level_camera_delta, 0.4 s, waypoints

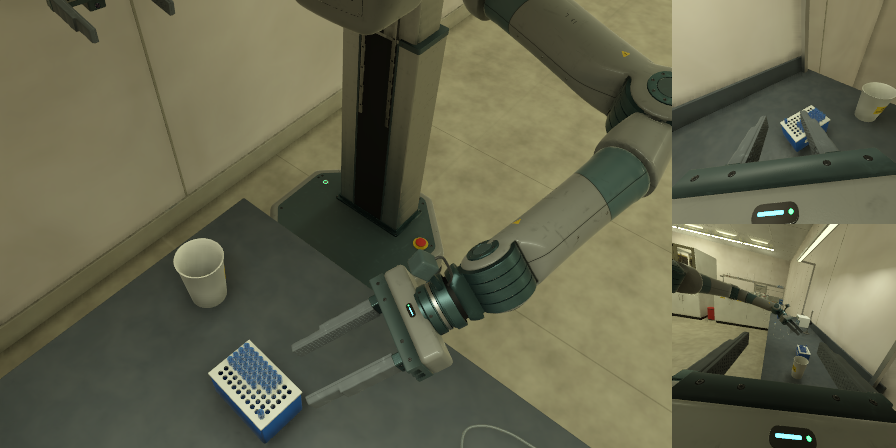R -331 504 857, 68 7 -73, -73 -5 -68, 128. L -28 673 321, -85 46 -25, -29 -1 96, 60. Camera 825, 0 77 64, 100 -1 0

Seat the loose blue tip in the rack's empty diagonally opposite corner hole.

done
